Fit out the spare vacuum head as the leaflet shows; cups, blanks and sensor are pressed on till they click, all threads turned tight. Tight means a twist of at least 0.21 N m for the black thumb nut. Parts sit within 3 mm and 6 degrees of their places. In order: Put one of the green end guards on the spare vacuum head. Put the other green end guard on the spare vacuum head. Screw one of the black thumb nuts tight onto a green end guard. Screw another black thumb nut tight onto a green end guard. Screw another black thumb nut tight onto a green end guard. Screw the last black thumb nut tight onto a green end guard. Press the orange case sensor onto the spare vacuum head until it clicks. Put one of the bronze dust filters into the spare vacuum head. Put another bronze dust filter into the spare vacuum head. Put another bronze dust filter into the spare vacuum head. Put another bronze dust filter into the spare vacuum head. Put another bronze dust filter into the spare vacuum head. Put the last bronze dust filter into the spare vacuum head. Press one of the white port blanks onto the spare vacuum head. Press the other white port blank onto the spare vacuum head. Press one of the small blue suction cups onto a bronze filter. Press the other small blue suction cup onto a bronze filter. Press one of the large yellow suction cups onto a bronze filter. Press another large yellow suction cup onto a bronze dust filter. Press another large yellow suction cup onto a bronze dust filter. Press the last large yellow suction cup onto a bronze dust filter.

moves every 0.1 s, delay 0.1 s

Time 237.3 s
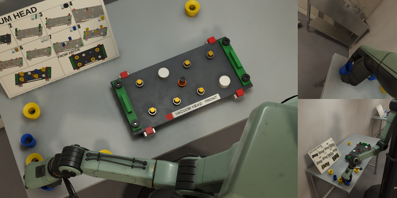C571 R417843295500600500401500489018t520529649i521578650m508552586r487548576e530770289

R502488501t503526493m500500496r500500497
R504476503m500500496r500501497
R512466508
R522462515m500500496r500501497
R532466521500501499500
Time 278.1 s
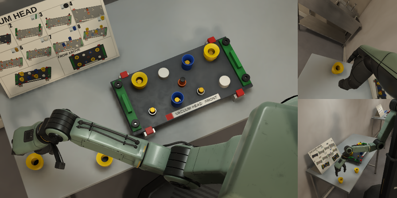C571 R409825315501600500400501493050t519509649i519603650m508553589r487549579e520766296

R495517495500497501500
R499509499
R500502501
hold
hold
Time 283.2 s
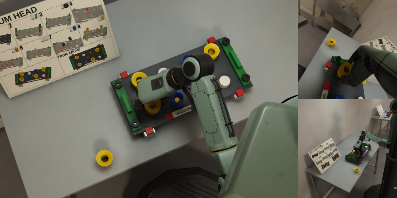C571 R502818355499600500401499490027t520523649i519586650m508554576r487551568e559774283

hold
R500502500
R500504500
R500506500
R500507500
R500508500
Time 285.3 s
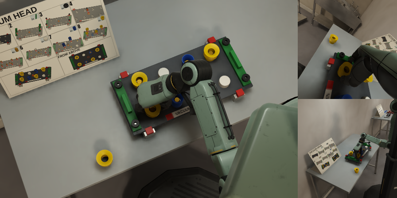C571 R502827355500600500401500489028t519523649i520585650m508554576r487551568e559775282

hold
hold
Rt502522495i503479495
R500499501t501508499i501493499
Rt500499500i500501500
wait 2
R500499500t499500500i500500499
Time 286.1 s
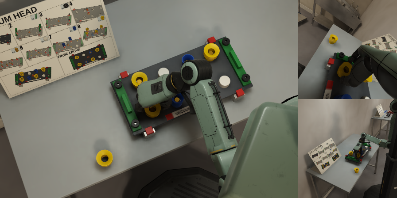C571 R502827355499600500401499490031t519521649i520588650m508554576r487551568e559774282

R500499500t500497500i500502500
R500497499t500494500i500507500m500499504r500499503
R499489498500501500500t500492499i500512500m500499508r500498507
R496481495500502500500t500491500i500512500m500498509r500497508
R487478486499504500500i500508500m500500507r500499507
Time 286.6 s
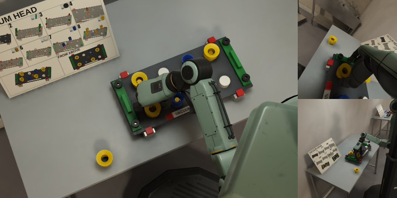C571 R502822354500600500400500491044t519512648i520599650m508552584r487549574e560774281

R479480478499506500500m500500505r500499505
R472485471500507500500r500500503
R468491467500507500500i500501500m500500502r500500502
R468497466500507500500
R469500466500507501500
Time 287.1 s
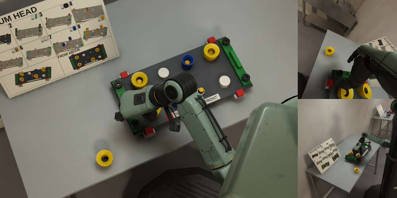C571 R486815339501600500400501504050t519509649i519603650m508552589r487548579e566774274

R468503467500506502500
R468506467500506501500
R469511468499507501500
R470517469499507501500
R476524475500506501500
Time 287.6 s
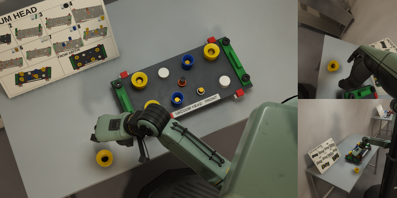C571 R469820321501600500401501517050t519509649i519603650m508552589r487548580e571773276

R483527482500506502500
R491525490500505502500
R496520496
R499512499500501500500
R500505500
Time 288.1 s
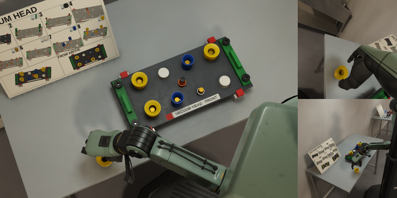C571 R464831316500600500403500524050t519509649i519603650m508552589r487548580e572773278

hold
hold
R500504500i500498500
R500509500t500504500i500495500
R500513500i500494500
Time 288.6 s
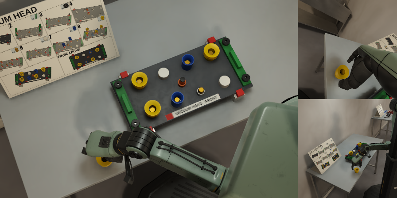C571 R464833316500600500403500524048t519510649i520601650m508552589r487548580e572773278

R501514500t500504500i500494500
R500512500t500504500i500495500
R500511500t500504500i500495500
R500508500t500504500i500495500
R500505500t500504500i500495500
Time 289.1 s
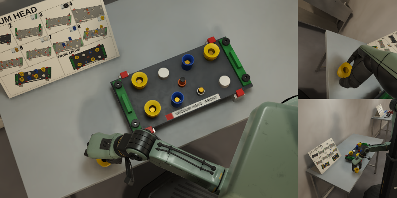C571 R464839316500600500403500524037t519516649i520592650m508552589r487548580e572773278

Rt500504500i500495500
R500500500t500504500i500496500
Rt500504500i500496500
Rt500505500i500496500
Rt501504499
Rt502514497i502486497m500500498r500500497
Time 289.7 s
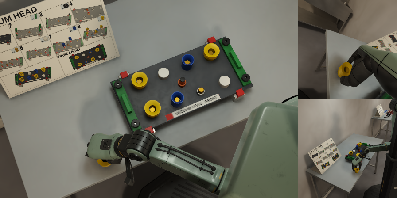C571 R464840316500600500403500524030t519521649i519587650m508552589r487548580e572773278

Rt502524495i503476494m500500496r500500496
Rt502527494i504473492
Rt502528493i504472492m500500496r500500497
Rm500500496r500500497
R500498500m500500496r500500497
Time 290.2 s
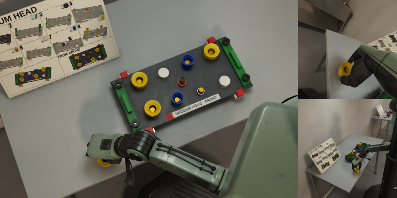C571 R464840316500600500403500524027t519523648i520585649m508552583r487549574e572773278

R501488501t502528494m500500496r500501497
R502477503m500500496r500501497
R505467510
R509462517m500501497r500501497
R515463526
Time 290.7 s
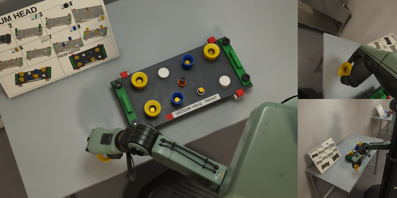C571 R466826320500600500403500524027t519523648i520585649m508553578r487550570e572773277

R520468533
R524474538m500501499r500501499
R527479540
R531484539
R534488538
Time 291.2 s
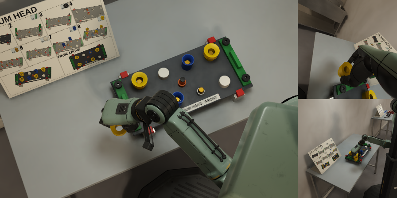C571 R480813340499600500403499524028t519523648i520585649m508554576r487551568e567774275

R537490536500500499500
R539492535
R541494533
R544496530
R545498527
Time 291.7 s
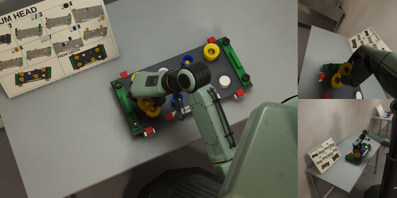C571 R502808358499600500403499524028t519523648i520585649m508554576r487551568e561774277

R546499525
R548500523
R549501521
R549504518
R548507516
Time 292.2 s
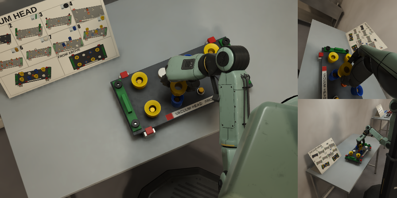C571 R528809369499600500403499524028t519523648i520585649m508554576r487551568e559774284

R543513512
R535518508
R522519505
R509517502
R503510500
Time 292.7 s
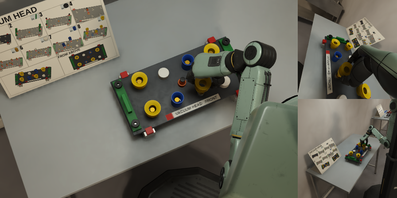C571 R544817373499600500403499524028t519523648i520585649m508554576r487551568e559774288

R501503500
hold
hold
R500502500
R499505500
R499506500
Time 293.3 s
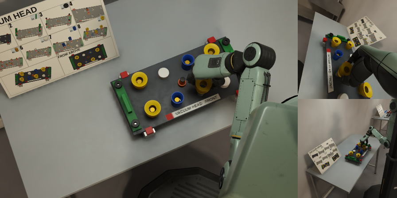C571 R544819373500600500403500524028t519523648i520585649m508554576r487551568e559774287

R500507499
R501508500
R500508500
R500507500
R500507500
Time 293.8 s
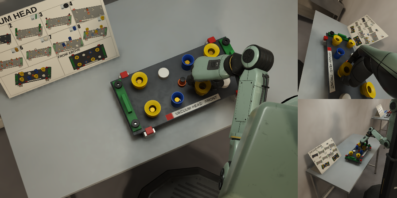C571 R544823373500600500403500524028t519523648i520585649m508554576r487551568e559774287

R500507500
R500508500
R500510500
R500511500
R500511500
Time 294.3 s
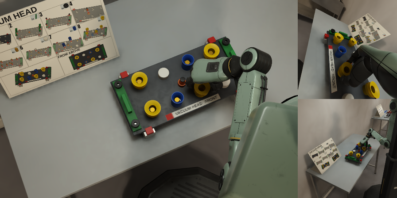C571 R544827373500600500403500524028t519523648i520585649m508554576r487551568e559774287

R500513500
R500513500
R500511500
R500506500
R500500500
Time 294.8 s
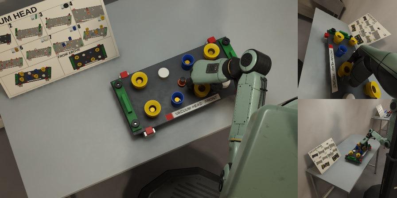C571 R544828373500600501403500524028t519523648i520585649m508554576r487551568e559774286

R500498500
R500497500
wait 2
Rt502522495i503480495
R500498500t501508499i501493499
Rt500499500i500501500
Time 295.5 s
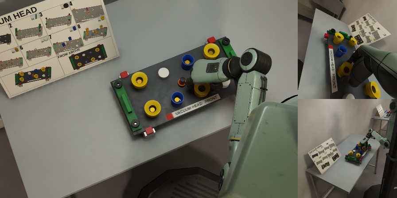C571 R544827373500600500403500524029t519522649i520585649m508554576r487551568e559774286

hold
hold
Rt500499500i500500499
R500499500t500498500i500502500
R500497500t500494499i500507500m500499504r500499503
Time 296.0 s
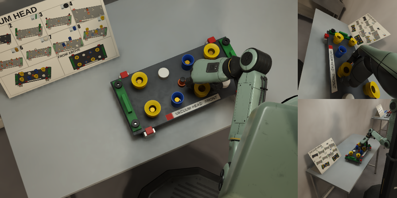C571 R544826373500600500403500524033t519519649i519588649m508554576r487551568e559774286

R500488500t500492500i500512501m500498508r500499506
R500477500t501491500i500512500m500498509r500499506
R498467499i500509500m499500507r500499507
R495459498i500504500m499500506r500499506
R492454496r500499504
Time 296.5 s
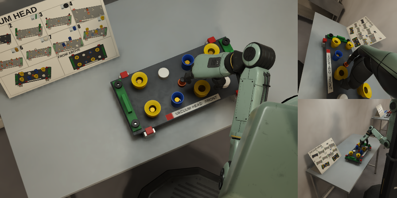C571 R543812373500600501403500524049t520509649i519603650m508552587r487549577e559774288

R487453494r500499502
R479457490
R472463487
R468475484
R468487484
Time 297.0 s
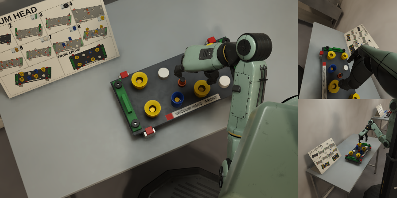C571 R531791367501600501403501524050t520509649i519603650m507552589r487548579e559774289

R476500489
R486507494
R495507497
hold
hold
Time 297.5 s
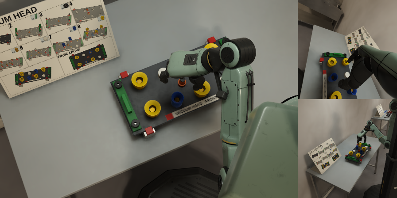C571 R524792364500600500403500524050t520509649i519603650m507552589r487548579e558774285

hold
hold
hold
hold
hold
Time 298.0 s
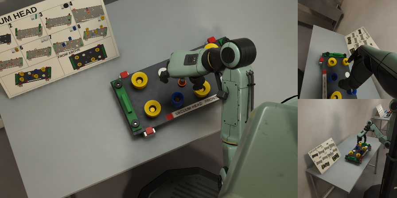C571 R524792364500600500403500524050t520509649i519603650m507552589r487548579e558774285

hold
hold
hold
hold
hold
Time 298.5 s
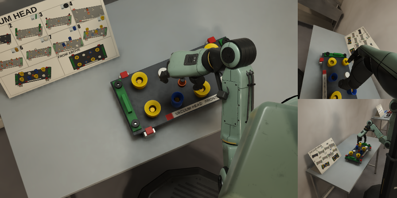C571 R524792364500600500403500524050t520509649i519603650m507552589r487548579e558774285

done
